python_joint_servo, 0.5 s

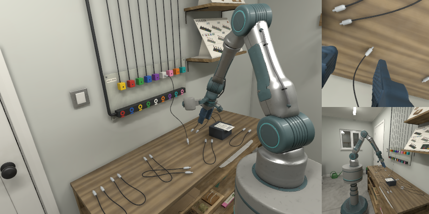R joints 30 23 124 41 15 -64, 501 -225 207, 39 -3 -92, 7 100 0, 53. Torso joints 247. Base. Camera -93 688 716, 67 -66 -35, -72 -68 -9
arm.servo_j([0.529, 0.403, 2.169, 0.710, 0.269, -1.115])
arm.gripper.move(0.053)
torso.move(0.247)
base.move(0.000, 0.000, 0.000)

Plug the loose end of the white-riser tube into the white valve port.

arm.servo_j([0.521, 0.437, 2.161, 0.707, 0.251, -1.109])
